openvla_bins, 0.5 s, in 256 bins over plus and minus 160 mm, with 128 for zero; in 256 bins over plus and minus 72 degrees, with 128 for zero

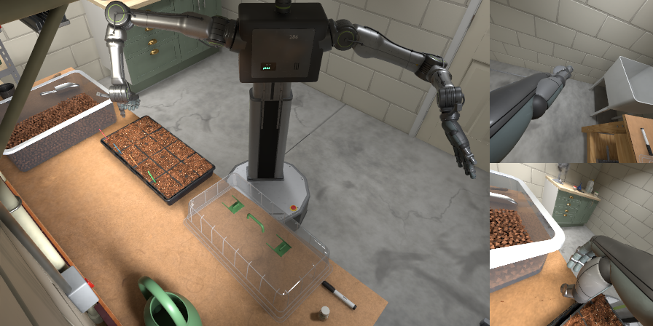R -612 -267 1786, -21 61 77, 8 -77 63, 38, tips 18 28 148, 25 84 149, 5 84 149, -14 84 144, -33 87 130. L 732 1 1294, -53 84 12, -84 -54 3, 33, tips 67 -124 89, 31 -166 121, 5 -182 121, -21 -172 116, -48 -146 102. Camera 2075, 1 -69 -73

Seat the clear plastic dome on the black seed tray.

114 160 139 128 127 128 86 128 128 128 128 128 128 128 128 128 128 128 128 128 128 128 128 128 128 128 128 128 75 128 128 128 128 128 128 128 128 128 128 128 128 128 128 128
